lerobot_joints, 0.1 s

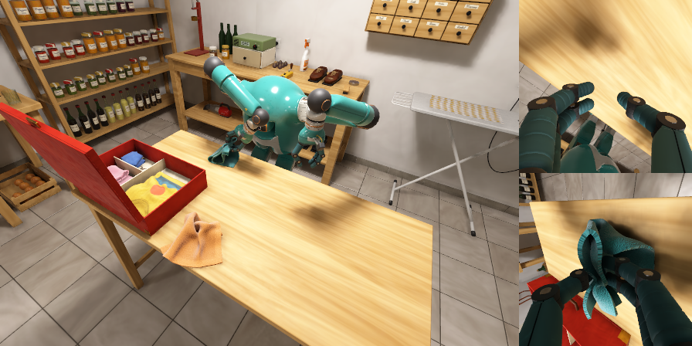R joints 159 21 -111 93 123 -97 -10, 414 -17 78, 7 -61 -79, -8 79 -61, 4, tips 0 -19 146, 12 2 147, -12 3 146. L joints 132 93 -73 92 -71 111 -17, 492 375 194, 0 0 -100, 65 -76 0, 28, tips 0 23 145, 12 -22 147, -12 -22 147. Torso joints 326. Base. Camera 1203 565 714, -69 -36 -63, -50 86 5
{"right_j1.pos": 158.7, "right_j2.pos": 21.1, "right_j3.pos": -110.6, "right_j4.pos": 92.8, "right_j5.pos": 123.5, "right_j6.pos": -97.0, "right_j7.pos": -10.1, "right_grip.pos": 3, "right_thumb_x.pos": 0.0, "right_thumb_y.pos": -18.6, "right_thumb_z.pos": 146.0, "right_index_x.pos": 11.5, "right_index_y.pos": 2.1, "right_index_z.pos": 146.9, "right_middle_x.pos": -11.5, "right_middle_y.pos": 2.9, "right_middle_z.pos": 145.7, "left_j1.pos": 132.1, "left_j2.pos": 93.0, "left_j3.pos": -73.3, "left_j4.pos": 92.4, "left_j5.pos": -71.1, "left_j6.pos": 110.9, "left_j7.pos": -16.8, "left_grip.pos": 22, "left_thumb_x.pos": 0.0, "left_thumb_y.pos": 23.2, "left_thumb_z.pos": 145.3, "left_index_x.pos": 11.5, "left_index_y.pos": -21.9, "left_index_z.pos": 146.9, "left_middle_x.pos": -11.5, "left_middle_y.pos": -21.9, "left_middle_z.pos": 146.7, "t1.pos": 326.1, "forward.pos": 0.0, "left.pos": 0.0, "turn_left.pos": 0.0}

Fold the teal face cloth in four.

{"right_j1.pos": 158.2, "right_j2.pos": 21.2, "right_j3.pos": -109.9, "right_j4.pos": 94.0, "right_j5.pos": 122.4, "right_j6.pos": -95.2, "right_j7.pos": -10.1, "right_grip.pos": 0, "right_thumb_x.pos": 0.0, "right_thumb_y.pos": -1.6, "right_thumb_z.pos": 138.7, "right_index_x.pos": 11.5, "right_index_y.pos": -11.2, "right_index_z.pos": 140.2, "right_middle_x.pos": -11.5, "right_middle_y.pos": -7.0, "right_middle_z.pos": 140.7, "left_j1.pos": 132.1, "left_j2.pos": 93.0, "left_j3.pos": -73.3, "left_j4.pos": 92.4, "left_j5.pos": -71.1, "left_j6.pos": 110.9, "left_j7.pos": -16.8, "left_grip.pos": 22, "left_thumb_x.pos": 0.0, "left_thumb_y.pos": 23.3, "left_thumb_z.pos": 145.3, "left_index_x.pos": 11.5, "left_index_y.pos": -22.0, "left_index_z.pos": 146.8, "left_middle_x.pos": -11.5, "left_middle_y.pos": -22.0, "left_middle_z.pos": 146.7, "t1.pos": 326.1, "forward.pos": 0.2, "left.pos": 0.2, "turn_left.pos": 0.0}
